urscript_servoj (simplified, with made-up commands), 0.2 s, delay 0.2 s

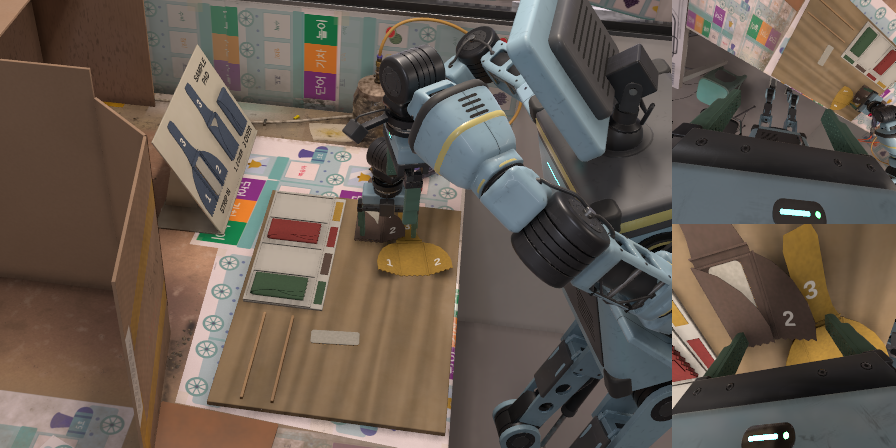R joints 61 79 -81 110 72 -63 139, 319 -436 796, -6 2 -100, -96 26 6, 106. L joints 146 17 -93 77 -54 106 -116, 433 69 1326, 0 0 -100, 0 -100 0, 110. Torso joints 482. Base. Camera 735 1190 2251, -13 -75 -65, -99 16 3
right: servoj([1.0666, 1.3756, -1.4050, 1.9202, 1.2544, -1.1067, 2.4324])
right: rq_move(10)
left: servoj([2.5403, 0.2940, -1.6254, 1.3431, -0.9436, 1.8510, -2.0170])
left: rq_move(0)
set_torso([0.482])
set_base([0.000, 0.000, 0.0000])

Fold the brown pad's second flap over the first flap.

right: servoj([1.0583, 1.3578, -1.4040, 1.8850, 1.2600, -1.0872, 2.4130])
right: rq_move(48)
left: servoj([2.5399, 0.2907, -1.6259, 1.3389, -0.9440, 1.8518, -2.0181])
set_base([0.000, 0.000, 0.0001])
